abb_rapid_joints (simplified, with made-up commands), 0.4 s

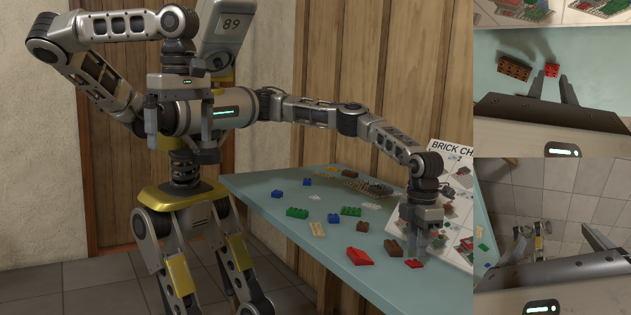R joints -13 129 31 103 -50 93 -151, 370 -321 344, 0 0 -100, 0 -100 0, 110. L joints 87 17 -107 42 -79 76 -98, 603 196 45, 0 1 -100, 85 -53 -1, 30. Torso joints 348. Base. Camera 1036 -780 497, -72 65 -23, 67 74 1
T_ROB_R: MoveAbsJ [-13.3,128.7,30.7,103.2,-50.5,92.6,-150.7], v10, fine, tool0;
T_ROB_R: g_MoveTo 110.0;
T_ROB_L: MoveAbsJ [86.9,17.3,-106.9,42.4,-78.8,76.1,-97.8], v10, fine, tool0;
T_ROB_L: g_MoveTo 29.8;
Set_torso [348.0];
Set_base [0.0,0.0,0.0];

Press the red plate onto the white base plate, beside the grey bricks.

T_ROB_L: MoveAbsJ [86.6,17.2,-107.0,42.1,-79.1,75.6,-97.9], v10, fine, tool0;
Set_base [0.1,0.0,0.0];
